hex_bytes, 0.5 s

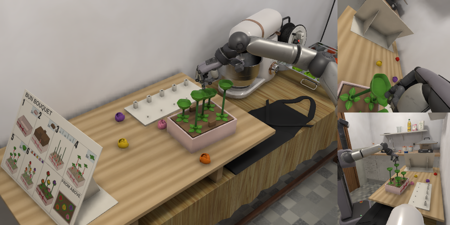R 143 799 1241, -5 100 1, -100 -5 -3, 0, tips 18 37 68, 15 40 104, 5 36 63, -9 34 56. Base. Camera 1167, 1 59 80, 100 -2 0

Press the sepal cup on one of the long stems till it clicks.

59F49E7726A47FD8D4FFF800800800800800800800800800800800800800800800
